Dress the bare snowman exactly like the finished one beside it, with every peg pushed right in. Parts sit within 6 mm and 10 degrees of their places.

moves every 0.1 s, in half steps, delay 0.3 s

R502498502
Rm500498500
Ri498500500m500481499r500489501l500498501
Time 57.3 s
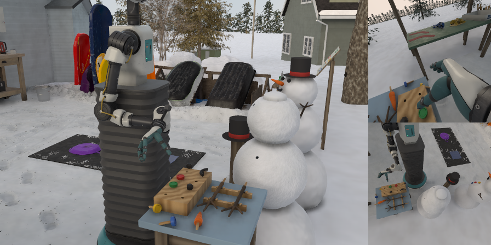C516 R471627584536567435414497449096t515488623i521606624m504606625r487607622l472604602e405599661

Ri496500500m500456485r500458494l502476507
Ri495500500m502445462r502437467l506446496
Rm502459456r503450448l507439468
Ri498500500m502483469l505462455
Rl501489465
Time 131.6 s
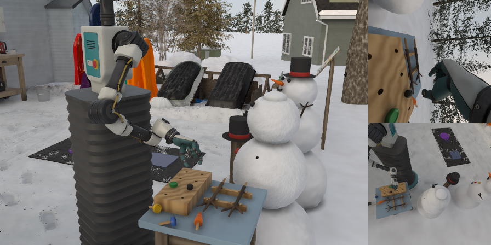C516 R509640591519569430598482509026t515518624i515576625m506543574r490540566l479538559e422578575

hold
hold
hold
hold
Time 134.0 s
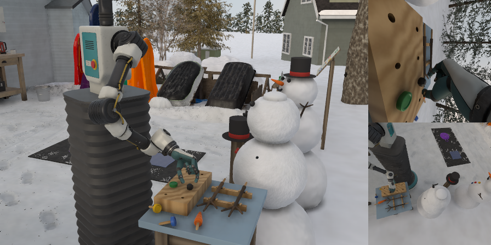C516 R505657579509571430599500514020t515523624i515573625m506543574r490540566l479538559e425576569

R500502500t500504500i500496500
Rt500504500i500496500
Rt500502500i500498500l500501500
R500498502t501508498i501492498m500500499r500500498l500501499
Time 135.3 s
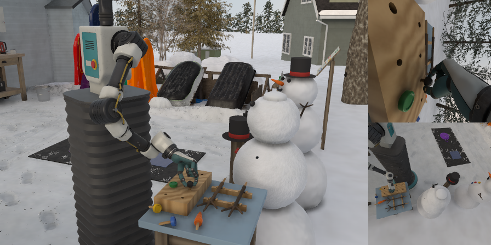C516 R505651578510571430599500514011t515529624i515568625m506544567r490540559l479540554e426573565

R519456538485470513500m500501498r500501498l500501499
R529460552485464515500
R536460563485462515500
R542458571485462513500m500501499r499501499l500501499
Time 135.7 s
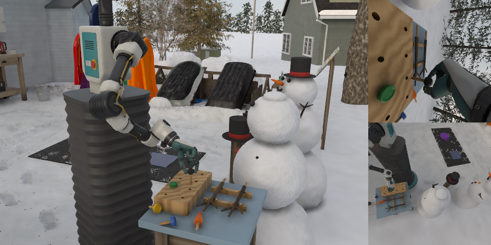C516 R507641581514568428597506524011t515529624i515568625m506544565r490541557l479541552e428567560

R547458578485460513500
R552456586485460513500
R554454590487460511500
R556452592487460511500
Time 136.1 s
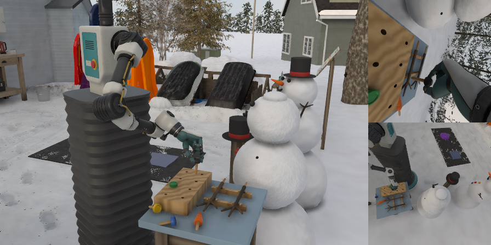C516 R515633594527563427586518547012t515529624i515568625m506545563r490542556l478542551e432572562

R558452593489460511500
R558454595489458511500
R558454595489458511500
R559452597489458509500
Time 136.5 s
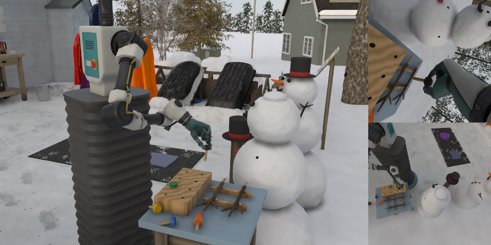C516 R527625611541559431569529566012t515529624i515568625m506545563r490542556l478542551e437582572

R559452597489458509500
R559454597489458509500
R558454595489458509500
R556456596489458511500
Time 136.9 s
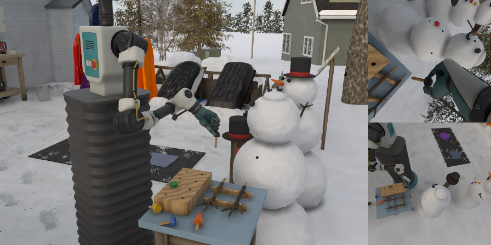C516 R539616629555558440547538580012t515529624i515568625m506545563r490542556l478542551e447593588

R554454596489458509500
R552456596489458509500
R549456598489458509500
R547456600487460509500
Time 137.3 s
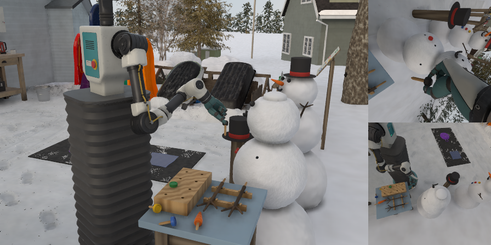C516 R551608648566558453521547586012t515529624i515568625m506545563r490542556l478542551e460599607

R543454603487460507500
R541454605487458507500
R537458603487458507500
R537460601486458505500
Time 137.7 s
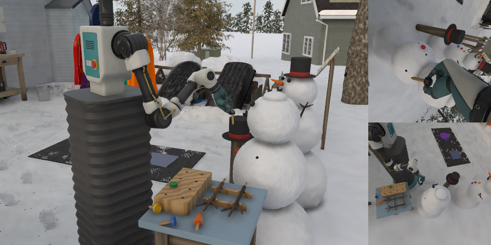C516 R561600668574558467494555584012t515529624i515568625m506545563r490542556l478542551e473597630

R535462599484460503500
R534462597484460501500
R536466591482460502500
R539470583482460500500
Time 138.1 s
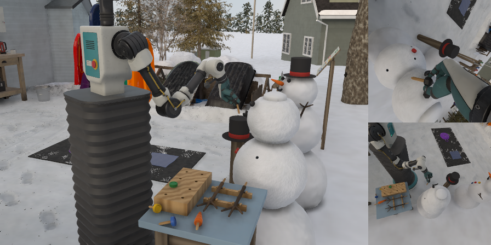C516 R569593688579559482470562573012t515529624i515568625m506545563r490542556l478542551e483589650

R543474575482460498500
R544478562482462498500
R541484551482462498500
R537490539482464498500
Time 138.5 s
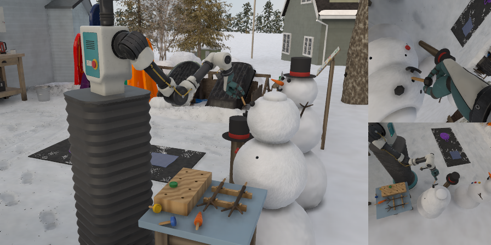C516 R578587707582558498451570551012t515529624i515568625m506545563r490542556l478542551e491576664

R530494525486468497500
R523496514488474497500
R515496507492482499500t501516495r500501500
hold
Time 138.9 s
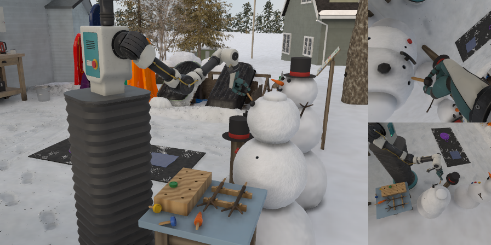C516 R586586714581557510442576531012t515529624i515568625m506545563r490542556l478542551e497566670

hold
hold
R496496498500500498500
hold
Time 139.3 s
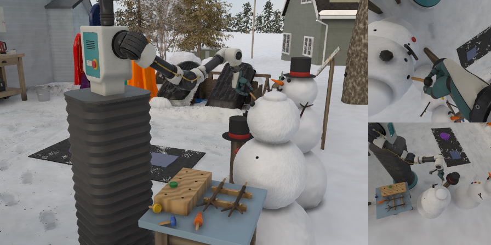C516 R588586715581557514441577525012t515530624i515568625m506545563r490543556l478542551e499563671

R498500500
R502502498498502500500
R504504498
R506504495498502500500
R505504494
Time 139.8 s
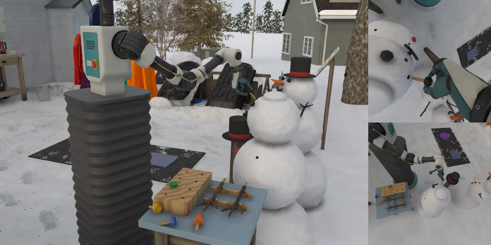C516 R588586715581557513441577525012t515530624i515568625m506545563r490543556l478542551e499563671

R505502494
R503502494
R503504492
R503504492
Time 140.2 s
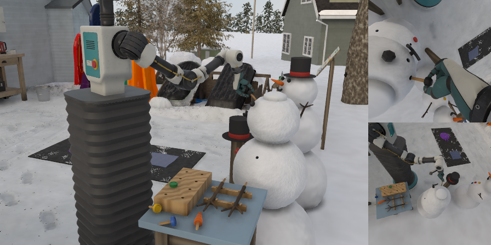C516 R590588714581557512442577525012t515530624i515568625m506545563r490543556l478542551e500562670

R503504492
R503504494
R503504492
R503504492
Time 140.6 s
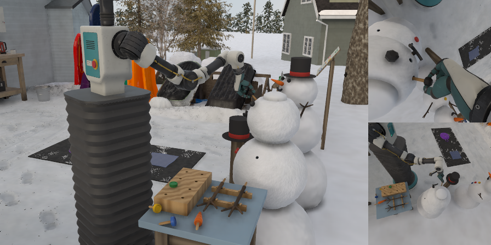C516 R591589712581557512442577525012t515530624i515568625m506545563r490543556l478542551e501563669

R503504492
R503504494
R503504494
R503504494
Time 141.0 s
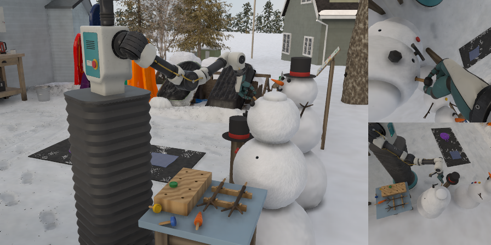C516 R593591710581557512442577525012t515530624i515568625m506545563r490543556l478542551e501563668

R503504492
R503504492
R503504492
R503504494
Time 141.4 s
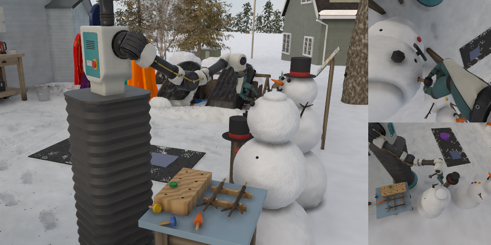C516 R594592709581557512442577525012t515530624i515568625m506545563r490543556l478542551e502563667

R503504494
R503502492
R503502492
R503504492
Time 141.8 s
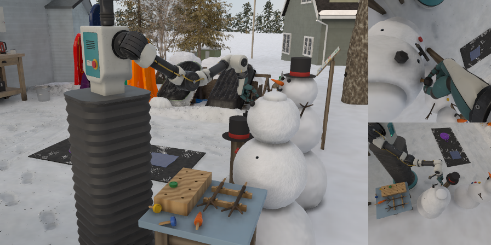C516 R595594708581557512442577525012t515530624i515568625m506545563r490543556l478542551e503563666

R503504494
R503504494
R503504494
R505506492
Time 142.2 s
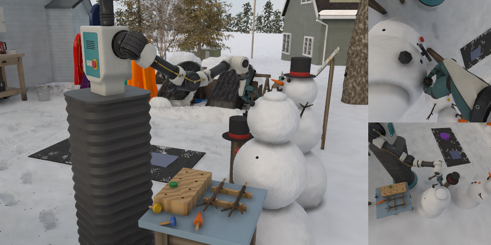C516 R596595706581557512442577525012t514530624i515568625m506545563r490543556l478542551e503563665

R498496500
hold
hold
hold
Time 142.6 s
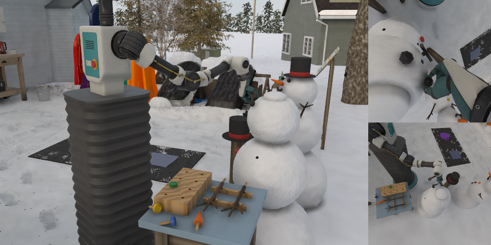C516 R596595706581557512442577525012t514529624i515567625m506545563r490543556l478542551e504563665

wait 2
R498498500t501513497i502487497
Rt501505499i501495499
R496500500t500499500i500501500
Rt500497500i500503500
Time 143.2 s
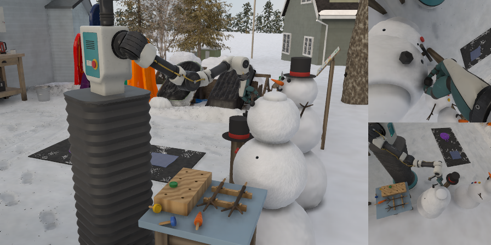C516 R596595706581557512441577525012t514529624i515568625m506545563r490543556l478542551e504563665

Rt500495500i500505500
R494494501t501491500i500508500m500499504r500498503l500500502
R476478506t501493500i500509501m500498507r500498507l500499503
R457460510t501496500m500498508r500500505l501497504
R443450515i500499500m500500506r500500502l501498505
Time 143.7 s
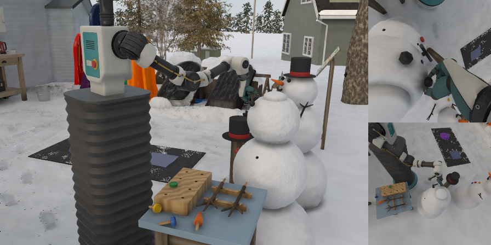C516 R596596706581558512441577525020t514523624i515573625m506545564r490542557l478542551e503563665

R447454513i500496500m500500504r500500502l500500503
R465470509l500500503
Rr500500502
Rm500500501r500500502
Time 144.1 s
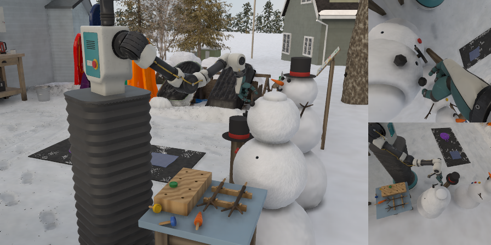C516 R588588709581557512442577525025t515519624i515576625m506543573r490541562l478539557e499567667

Rr500500502l501500501
hold
Rr500499501
hold
